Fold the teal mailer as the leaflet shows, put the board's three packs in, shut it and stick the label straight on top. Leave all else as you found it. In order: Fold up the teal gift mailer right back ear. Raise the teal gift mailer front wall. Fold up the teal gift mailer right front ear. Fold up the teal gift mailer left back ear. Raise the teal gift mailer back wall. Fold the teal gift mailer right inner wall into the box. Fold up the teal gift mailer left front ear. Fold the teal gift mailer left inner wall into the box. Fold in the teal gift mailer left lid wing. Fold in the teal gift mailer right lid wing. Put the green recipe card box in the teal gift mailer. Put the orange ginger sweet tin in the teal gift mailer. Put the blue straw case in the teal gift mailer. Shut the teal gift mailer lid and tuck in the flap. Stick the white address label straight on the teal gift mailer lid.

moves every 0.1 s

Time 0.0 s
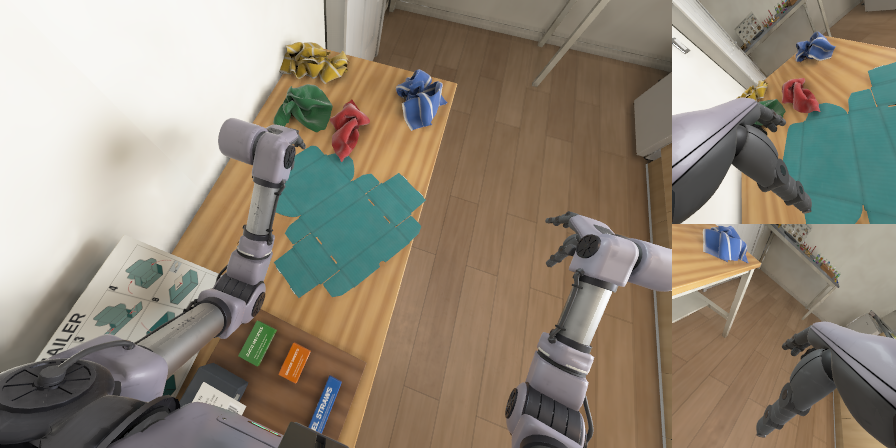C569 R631660299500600500535500594096t515488623i526605624m505606625r484606622l460602603e583636210 L464650351500600500465500406096t515512623i526395624m505394625r484394622l460398603e443645262 E521569

hold
B500498502
B500494506
B501489512
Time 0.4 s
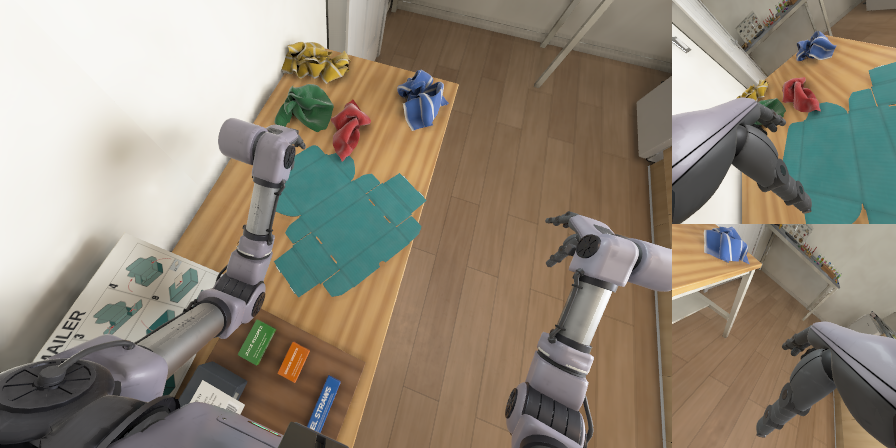C569 R631660299500600500535500594096t515488623i526605624m505606625r484606622l460602603e582636210 L463650351500600500465500406096t515512623i526395624m505394625r484394622l460398603e442645263 E521569

B501483518
B501477523
B502471529
B502466535
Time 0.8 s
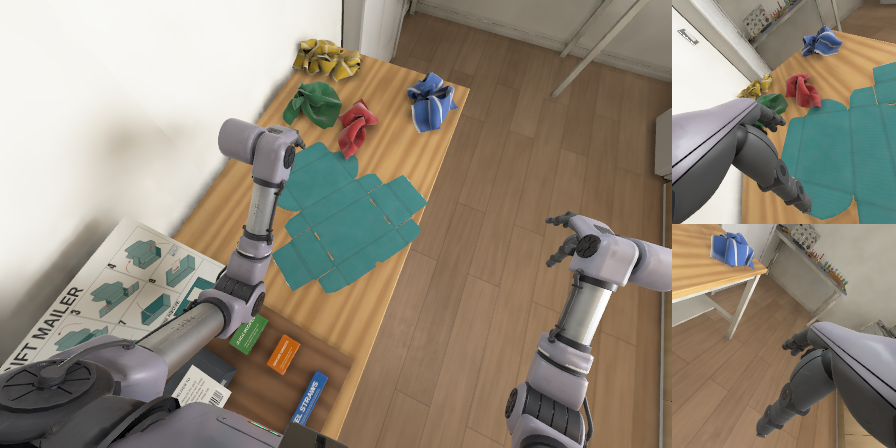C569 R631660299500600500535500594096t515488623i526605624m505606625r484606622l460602603e581636210 L464650351500600500465500406096t515512623i526395624m505394625r484394622l460398603e442645264 E521569

B503462540
B504456545
B504452549
B504447555
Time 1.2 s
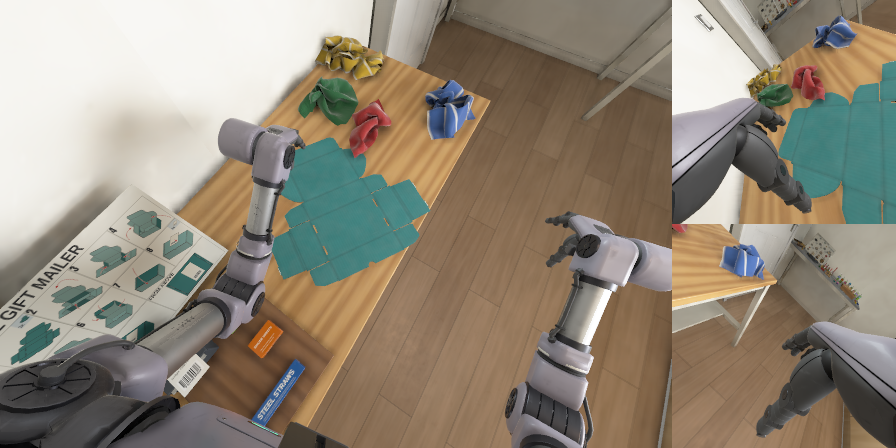C569 R631660299500600500535500594096t515488623i526605624m505606625r484606622l460602603e580636209 L463650351500600500465500406096t515512623i526395624m505394625r484394622l460398603e441645264 E521569

B505444559
B506441561
B506438564
B507434568
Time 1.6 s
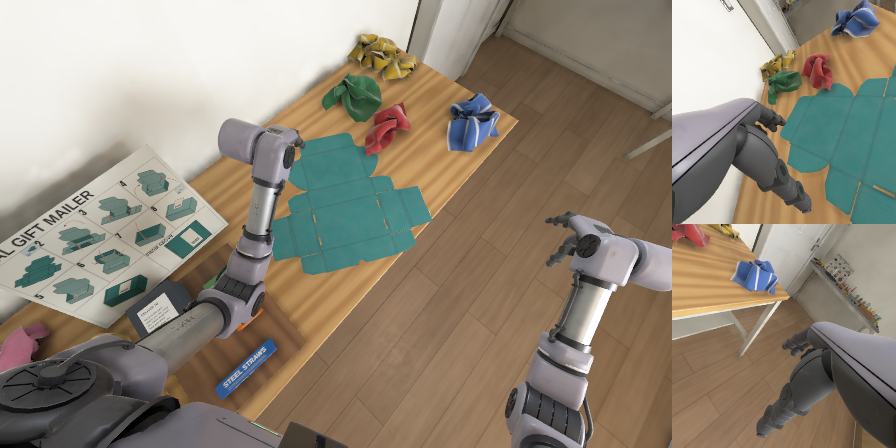C569 R631660299500600500535500594096t515488623i526605624m505606625r484606622l460602603e580636209 L463650351500600500465500406096t515512623i526395624m505394625r484394622l460398603e441645265 E521569

B507432571
B507431572
B507429573
B508428574
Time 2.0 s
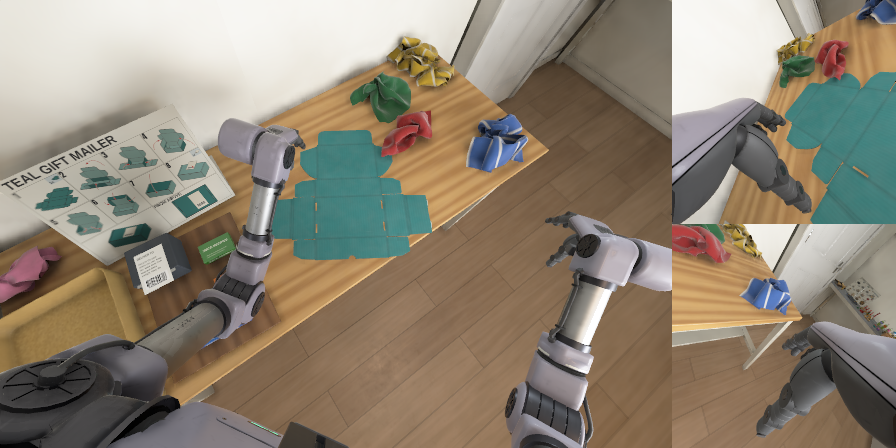C569 R631660299500600500535500594096t515488623i526605624m505606625r484606622l460602603e583636211 L463650351500600500465500406096t515512623i526395624m505394625r484394622l460398603e442645262 E521569

B508428575
B508428576
B508428575
B508428574
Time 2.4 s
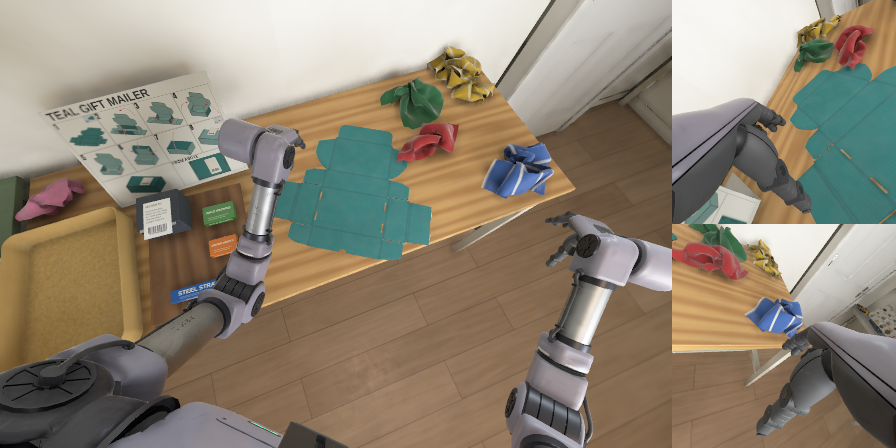C569 R631660299500600500535500594096t515488623i526605624m505606625r484606622l460602603e580636209 L464650351500600500465500406096t515512623i526395624m505394625r484394622l460398603e440645265 E521569

B507430572
B507432571
B507434569
B506436566
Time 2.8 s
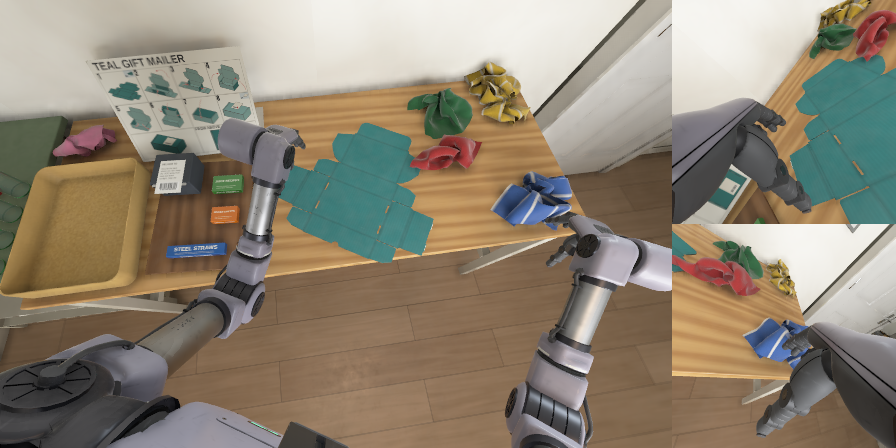C569 R631660299500600500535500594096t515488623i526605624m505606625r484606622l460602603e580636209 L464650351500600500465500406096t515512623i526395624m505394625r484394622l460398603e441645264 E521569

B506439563
B506442560
B505447555
B504450553
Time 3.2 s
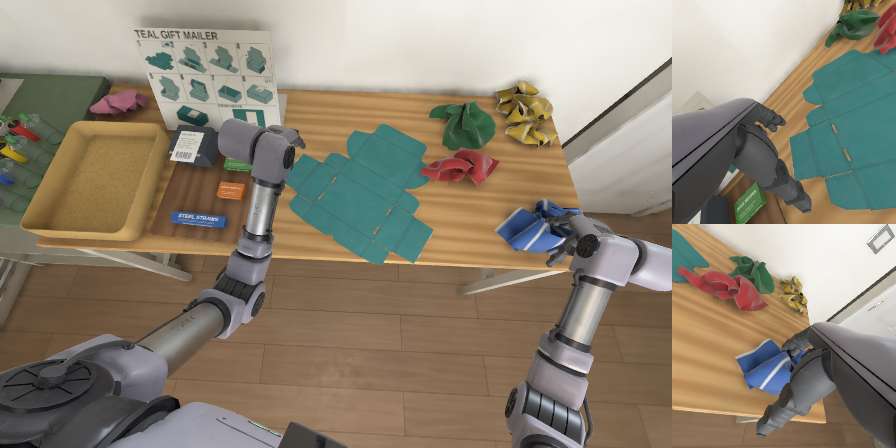C569 R631660299500600500535500594096t515488623i526605624m505606625r484606622l460602603e581636209 L464650351500600500465500406096t515512623i526395624m505394625r484394622l460398603e441645264 E521569

B503454548
B503460542
B503465536
B502470531
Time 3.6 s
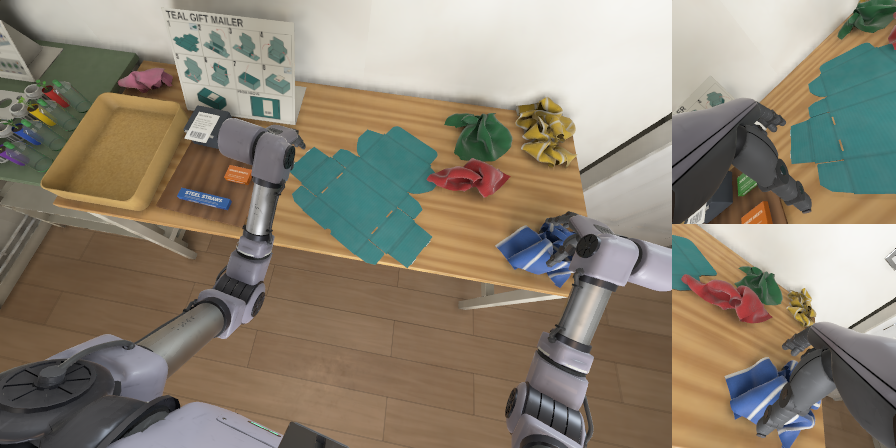C569 R631660299500600500535500594096t515488623i526605624m505606625r484606622l460602603e581636210 L464650351500600500465500406096t515512623i526395624m505394625r484394622l460398603e442645263 E521569

B502474527
B501479521
B501485515
B500491509
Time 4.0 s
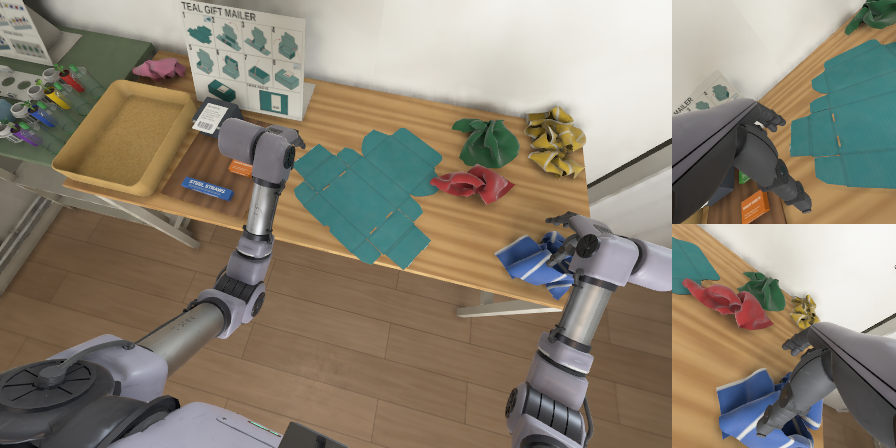C569 R632660299500600500535500594096t515488623i526605624m505606625r484606622l460602603e582636210 L464650351500600500465500406096t515512623i526395624m505394625r484394622l460398603e442645263 E521569

hold
hold
hold
hold
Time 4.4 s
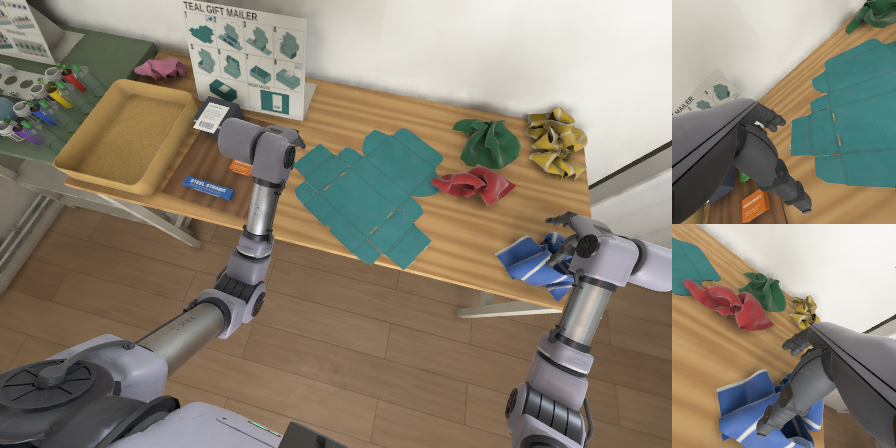C569 R631660299500600500535500594096t515488623i526605624m505606625r484606622l460602603e583636210 L464650351500600500465500406096t515512623i526395624m505394625r484394622l460398603e443645262 E521569

hold
R489502502498496500500 L503502505500501500500
R475505504497491500500 L506505510499503501500
R460507506496486500500 L509508516499505501500
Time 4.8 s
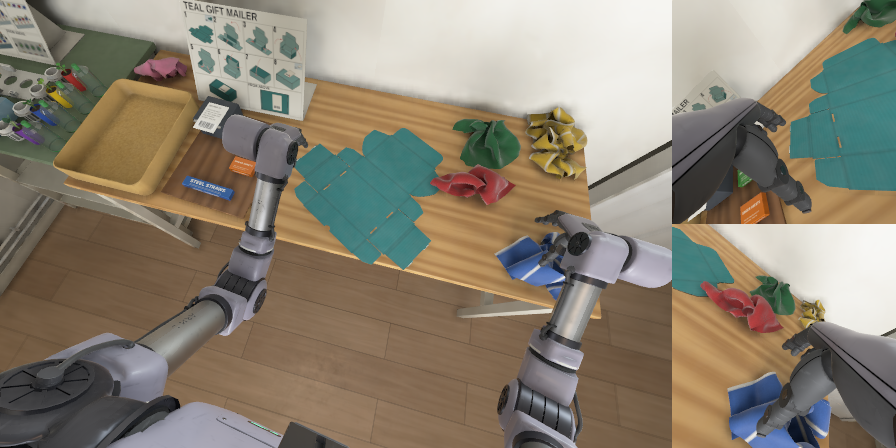C569 R624661300500600497526503597096t515488623i526605624m505606625r484606622l460602603e580638212 L465652354499600499462499407096t515512623i526395624m505394625r484394622l460398603e443644264 E521569

R450508506494483500500 L511510519499506501500
R446506506494481500500 L512511521499507501500
R444503505494479500500 L514511522499507501500
R445501502495479501500 L514511520499507501500
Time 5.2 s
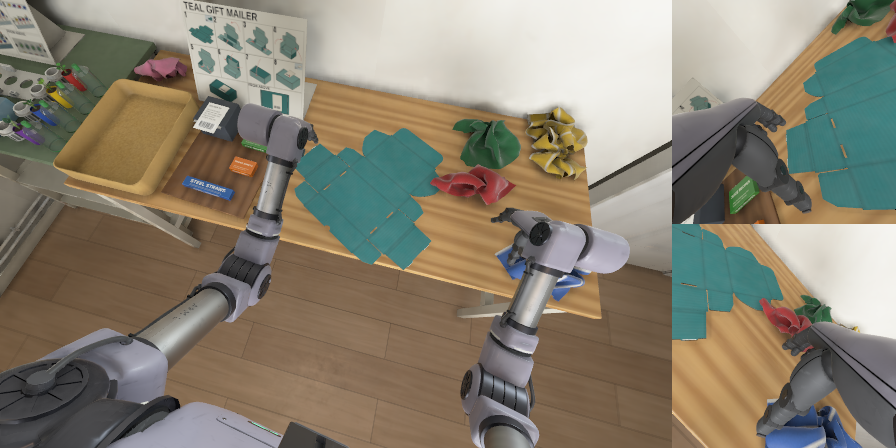C569 R604664301503599490501510599096t515488623i526605624m505606625r484606622l460602603e567642218 L470656362498600497454497411096t515512623i526395624m505394625r484394622l460398603e446640271 E521569

R445499501496478501500 L514512520498507501500
R444496499496477501500 L514512520498507500500
R446494498497478501500 L514511519499507500500
R458494497498483501500 L511509515500506500500
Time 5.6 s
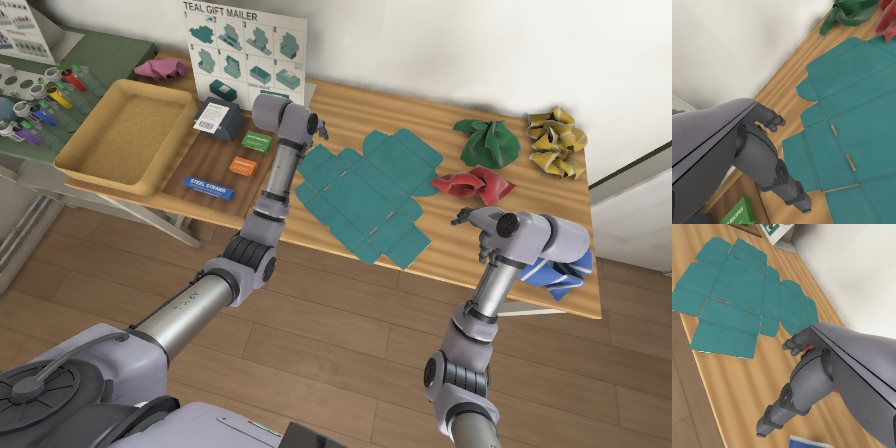C569 R580662301506599486469515594096t515488623i526605624m505606625r484606622l460602603e550645223 L476661371496600495445493417096t515512623i526395624m505394625r484394622l460398603e450634279 E521569

R468495497499487501500 L509507510500505500500
R483497499499492501500 L505503505
hold
hold
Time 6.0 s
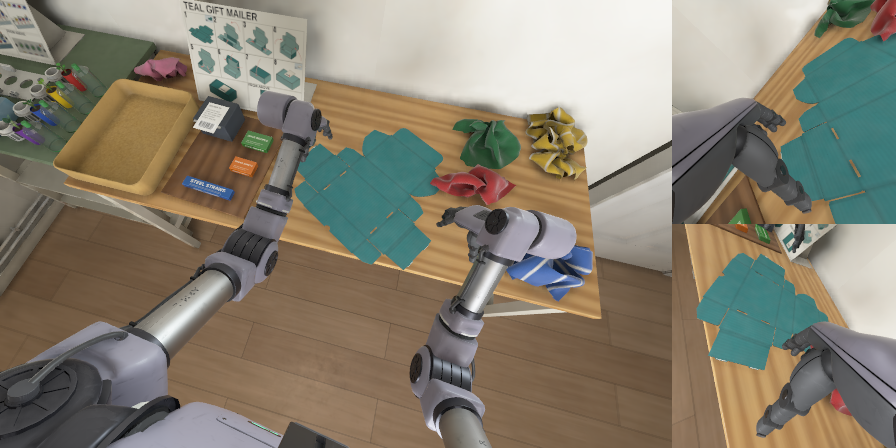C569 R572661300507599486457516589096t515488623i526605624m505606625r484606622l460602603e544644226 L479663374496600495441493419096t515512623i526395624m505394625r484394622l460398603e451631281 E521569

hold
hold
Lt517491502i501493497m500497500
Lt548461497i502480490m500484497r499492498l500498499
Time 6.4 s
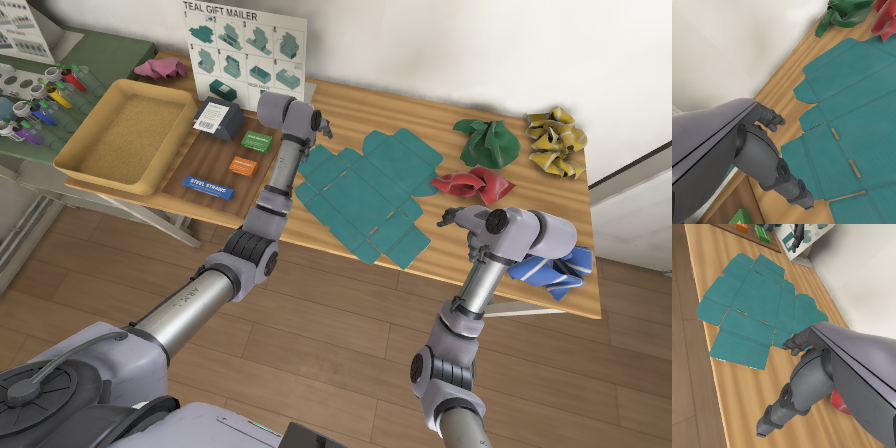C569 R572661300507599486457516589096t515488623i526605624m505606625r484606622l460602603e544644226 L479663374496600495441493419096t525508625i526392623m505392625r484393622l460398603e451631281 E521569

Lt559431479i503471482m500471491r498479491l499493496
Lt538412459i504469476m500462482r497474486l497486489
Lt499420455m500470481r497473481l497485487
Lt481450471l497486486
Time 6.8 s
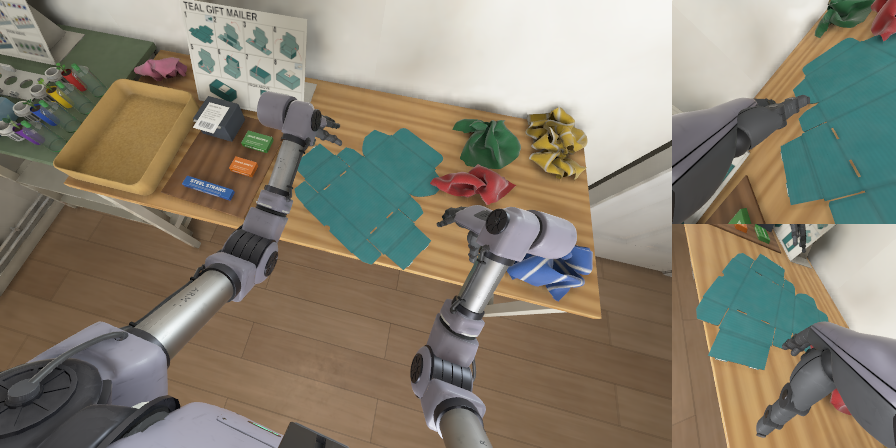C569 R572661300507599486457516589096t515488623i526605624m505606625r484606622l460602603e544644226 L479663374496600495441493419049t578421588i530361602m505353609r481366608l458387595e451631281 E521569

Lt480477487m500494493r499490491
Lt489492497i500498497m500497497r499495495
Lt494496498i500499498
Rt517509502i501507497m500503500r500501500 Li500499499
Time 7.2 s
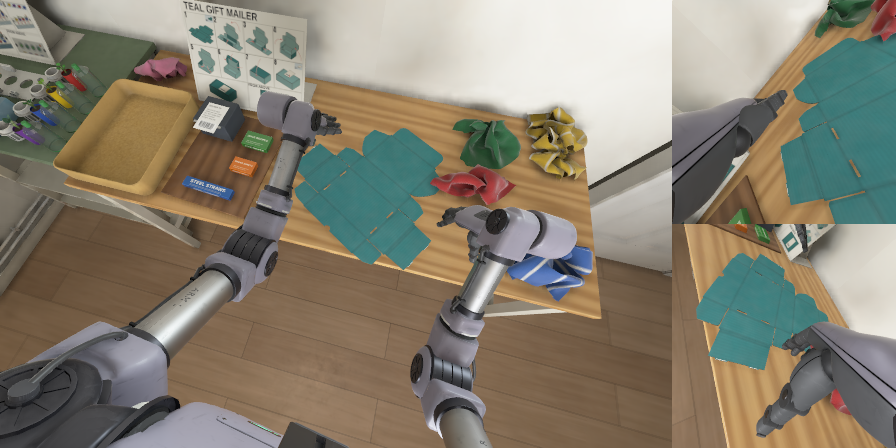C569 R572661300507599486457516589096t515488623i526606624m505606625r484606622l460602603e544644226 L479663374496600495441493419029t557397575i530360601m505346602r480355598l456381589e451631281 E521569

Rt548539497i502520490m500516497r499508497l500502499 Li500499499
Rt559569479i503529482m500529491r498521491l499507496
Rt538588459i504531476m500538482r497526486l497514489 Li500499498
Rt499580455m500530481r497527481l497515487
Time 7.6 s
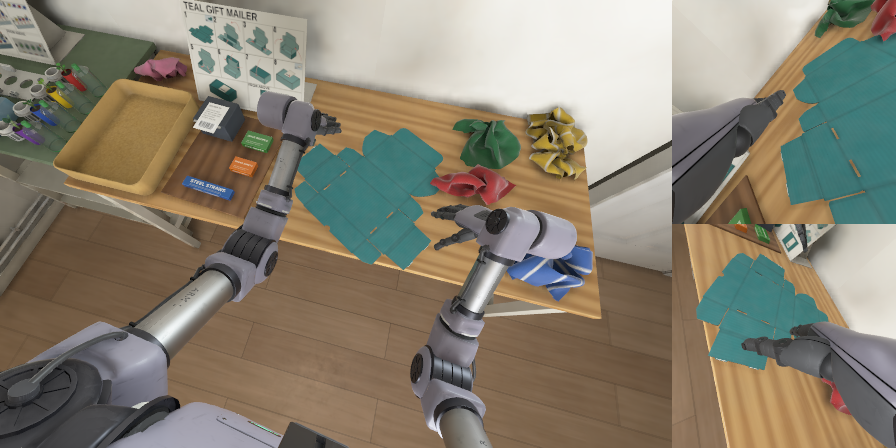C569 R572661300507599486457516589069t579551605i529633608m505636617r482626614l459608599e544644226 L479663374496600495441493419029t556396574i530359600m505346602r480355597l456381589e451631281 E521569

Rt481550471l497514486
Rt480523487r499511490 Li500499499
Rt490508497i500502497m500502497 Li500499499
Rt494504498 E498498
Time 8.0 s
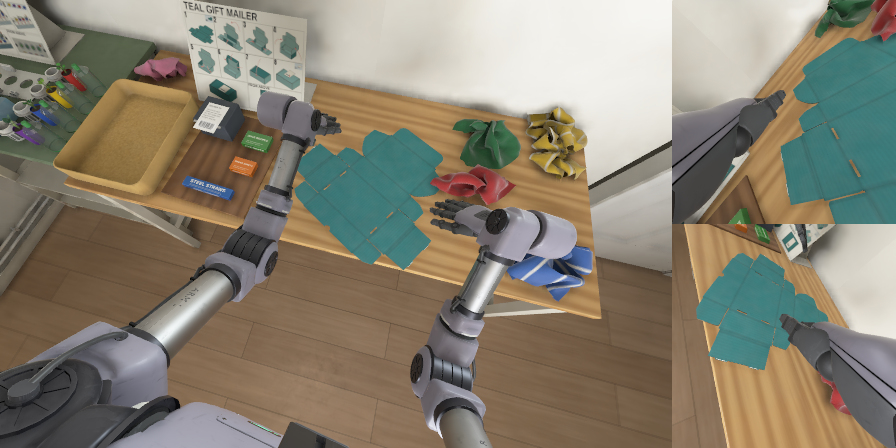C569 R572661300507599486457516589030t559602575i530641600m505652603r480645598l456619589e544644226 L479663374496600495441493419028t556396574i530359601m505346602r480355597l456381589e451631281 E521569

Ri500501499 Li500498498 E482485
Ri500503497m500501499 Li500497496 E455463
E431444
Ri500501498 Li500499499 E423438
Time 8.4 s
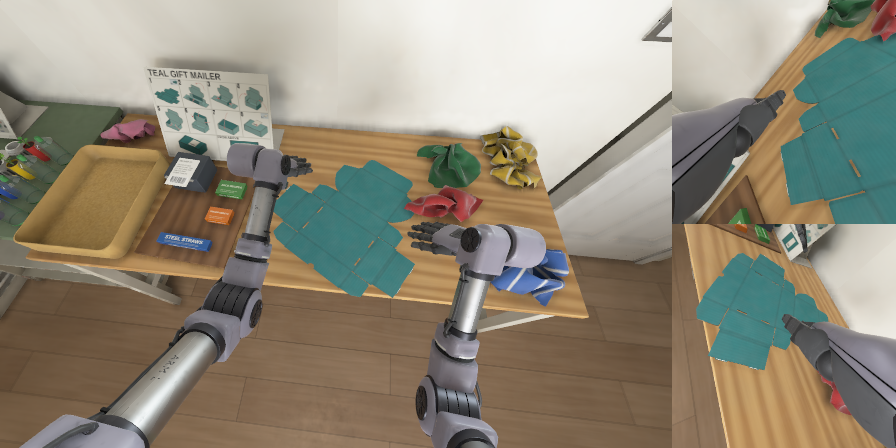C560 R558663311510599487441516579029t556604574i530642598m505654602r480645598l456619589e545647233 L452666365497600494458493410028t556396574i530359600m505346602r480355597l456380589e443634269 E510560

Li500500499 E439451
hold
Ri500501499 Li500499498
Ri500501499
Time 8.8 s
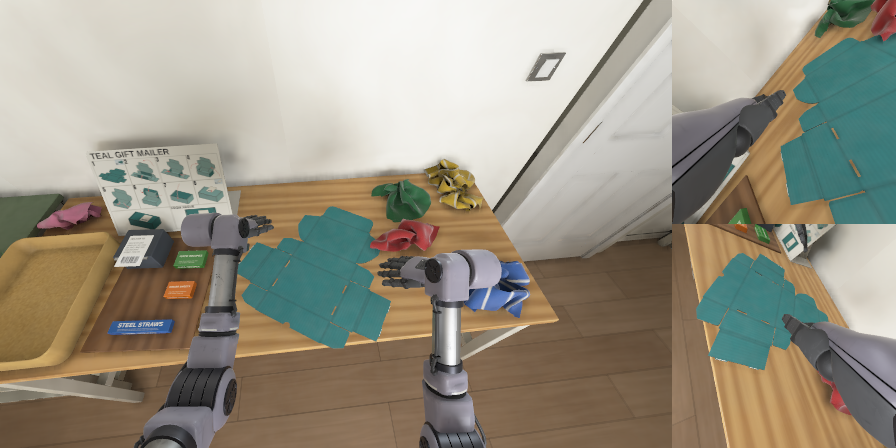C552 R544666318512599489428516568028t556604574i530641601m505654602r480645598l456619589e544650239 L431668355498600494473493404029t556396574i530358598m505346602r480355597l456380589e437636258 E500552

Ri500501498 Li500498498
Ri500502497
hold
hold
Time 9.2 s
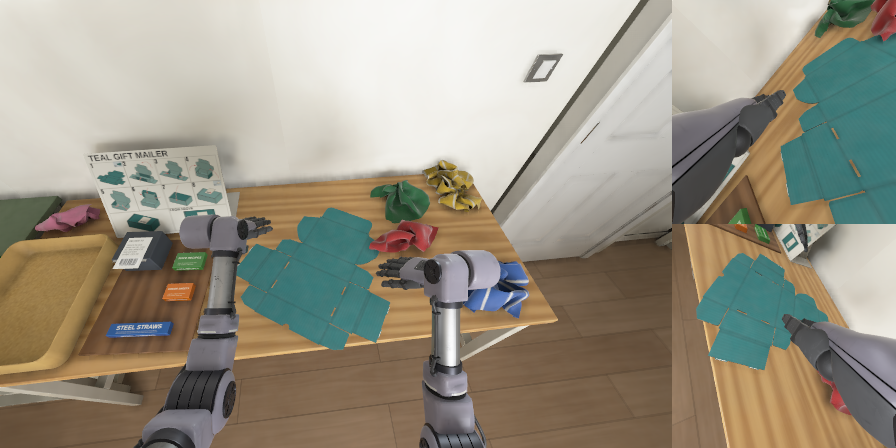C552 R543666319512599489428516568029t556604574i530643598m505654602r480645598l456620589e544650239 L430668355498600494473493404030t556396574i530357597m505346602r480355597l456380589e437636258 E500552

R500502500 L500503500
R500508500e500509500 L500509500e500508501
R500517499e500518500 L500517500e500517501
R500523499e500522499 L500523500e500521500
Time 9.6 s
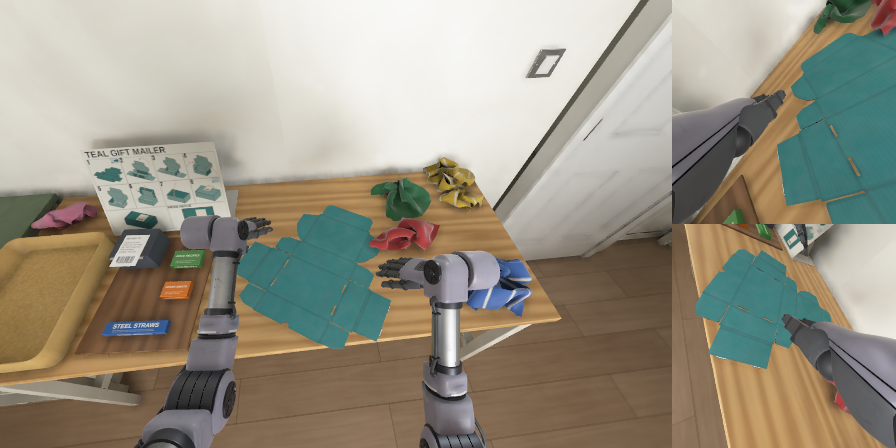C552 R543666318512599489428516568029t556604574i530643597m505654602r480645598l456620589e544649239 L430669355498600494473493404030t556396574i530357597m505346602r480355597l456380589e437635258 E500552

R500525500e500522498 L500525500e500521500
R500523500e500521499 L500523500e500521500
R500523500e500522499 L500522500e500521500
R500520500e500521500 L500520500e500520500
